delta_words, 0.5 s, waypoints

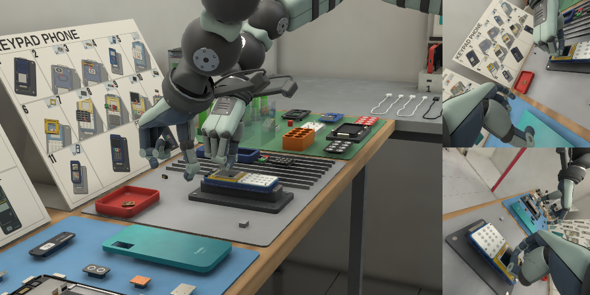R 5 308 943, -1 100 -1, -44 -1 -90, 0, tips 14 34 90, 16 42 91, 5 38 53, -9 36 47. L -73 257 786, -1 100 -2, 69 0 -72, 40, tips 12 -3 98, 13 -76 98, 5 -37 62, -8 -34 55. Base. Camera 354, -1 28 96, 100 2 0

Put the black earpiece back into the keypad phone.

R right 3 up 9 away 7t503512492i503489492m500500500r500500500 L away 1 close 2t500498498i500502498m500500500r500500500 B500500500
